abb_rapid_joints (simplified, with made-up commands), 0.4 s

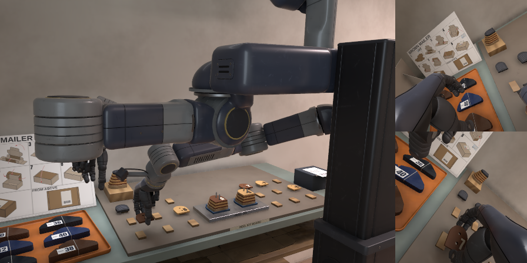R joints -42 70 -80 52 30 -88 95, 390 280 76, 3 0 -100, 100 1 3, 46, tips 15 15 125, 24 76 125, 6 75 125, -10 40 60, -21 39 54. L joints 99 93 -92 117 68 -55 40, 414 411 196, 2 1 -100, -97 -25 -2, 58, tips 15 -11 124, 24 -83 125, 6 -83 125, -10 -40 66, -21 -40 59. Torso joints 604. Base. Camera -469 551 497, 87 -45 -18, -46 -89 1
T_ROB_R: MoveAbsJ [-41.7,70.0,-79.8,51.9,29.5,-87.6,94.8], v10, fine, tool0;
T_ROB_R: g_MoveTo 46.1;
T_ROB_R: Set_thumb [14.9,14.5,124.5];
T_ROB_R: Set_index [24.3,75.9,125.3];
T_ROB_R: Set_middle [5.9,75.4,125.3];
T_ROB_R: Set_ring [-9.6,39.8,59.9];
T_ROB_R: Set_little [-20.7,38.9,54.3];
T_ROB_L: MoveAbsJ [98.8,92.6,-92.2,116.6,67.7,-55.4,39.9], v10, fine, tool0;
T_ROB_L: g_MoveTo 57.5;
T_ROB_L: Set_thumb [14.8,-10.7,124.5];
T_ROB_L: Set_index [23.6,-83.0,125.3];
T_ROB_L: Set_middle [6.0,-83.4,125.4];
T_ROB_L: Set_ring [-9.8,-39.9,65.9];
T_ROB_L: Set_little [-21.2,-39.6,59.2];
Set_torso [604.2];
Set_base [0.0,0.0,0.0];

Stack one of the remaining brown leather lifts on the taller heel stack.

T_ROB_R: MoveAbsJ [-20.8,69.3,-82.5,77.1,29.9,-92.4,89.6], v300, fine, tool0;
T_ROB_R: g_MoveTo 31.4;
T_ROB_R: Set_thumb [16.3,37.6,120.5];
T_ROB_R: Set_index [22.9,64.6,123.5];
T_ROB_R: Set_middle [5.9,64.0,122.5];
T_ROB_R: Set_ring [-9.5,40.8,57.5];
T_ROB_R: Set_little [-20.6,39.3,52.5];
T_ROB_L: MoveAbsJ [98.9,92.8,-91.9,116.6,68.1,-55.5,39.7], v10, fine, tool0;
T_ROB_L: g_MoveTo 57.9;
T_ROB_L: Set_thumb [14.5,-10.4,124.5];
T_ROB_L: Set_middle [6.8,-83.2,125.5];
T_ROB_L: Set_ring [-9.8,-39.8,65.8];
T_ROB_L: Set_little [-21.8,-39.7,58.7];
Set_torso [602.4];
Set_base [0.0,0.1,0.0];
